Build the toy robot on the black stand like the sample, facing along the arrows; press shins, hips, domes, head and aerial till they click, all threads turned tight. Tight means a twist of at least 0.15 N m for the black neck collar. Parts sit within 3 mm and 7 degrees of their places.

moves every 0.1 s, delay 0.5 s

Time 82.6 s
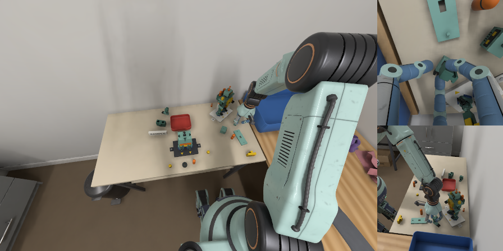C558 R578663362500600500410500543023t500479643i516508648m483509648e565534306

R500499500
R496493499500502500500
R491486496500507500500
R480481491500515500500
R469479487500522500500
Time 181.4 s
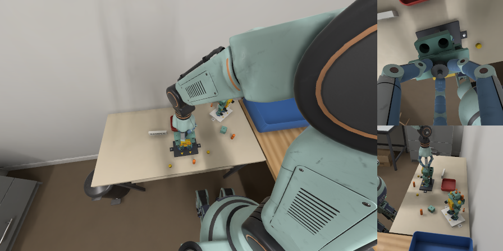C558 R494630321500600500582500443030t500477646i520512646m481511646e537510271

R500499501500453500500i501500500
R500499501500449500500
R500499500500447500500
R500500500500447500500
R500500500500448500500
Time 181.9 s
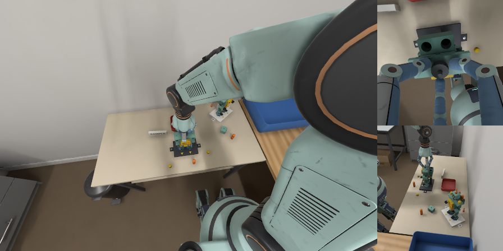C558 R494630321500600500594500466035t500474647i521513646m478512647e537510271

R500500500500448500500
R500500500500447500500
R500500500500448500500
R500500500500448500500
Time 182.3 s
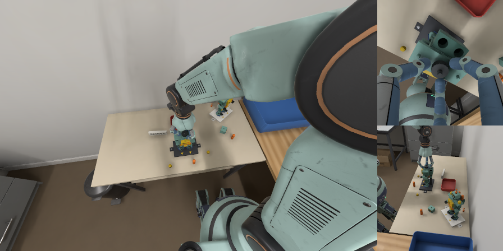C558 R494630321500600500591500541035t500474647i522513646m478513647e537510271

R500500500500448500500
R500500500500448500500
R500500500500447500500
R500500500500447500500
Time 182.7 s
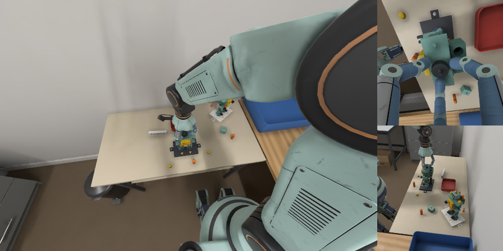C558 R494630321500600500525500597035t500474647i522513646m478513647e537510271

R500500500500447500500
R500500500500448499500
R500500500500448499500
R500500500500447500500
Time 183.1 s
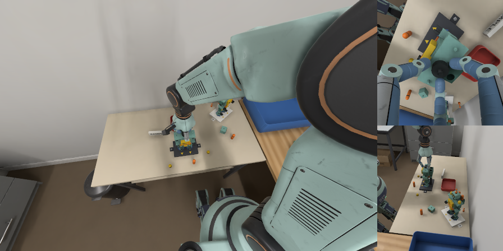C558 R494630321500600500457500591035t500474647i522513646m478513647e538510271

R500500500500448500500
R500500500500447500500
R500500500500448500500
R500500500500448500500
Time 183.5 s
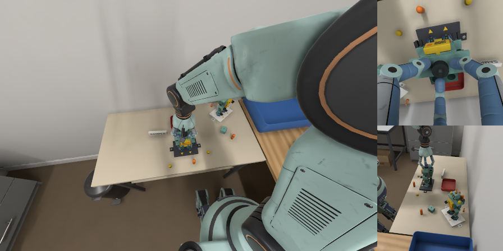C558 R494630321500600500403500523035t500474647i522513646m478513647e537510271

R500500500500447500500
R500500500501447500500
R500500500501447500500
R500500500500448500500
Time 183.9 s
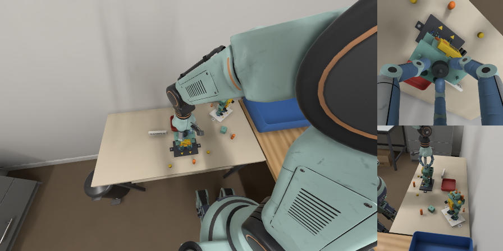C558 R494630321500600500411500455035t500474647i522513646m478513647e537510271

R500500500500450500500
R500500500500455500500
R500500500500468500500
R500500500500485500500
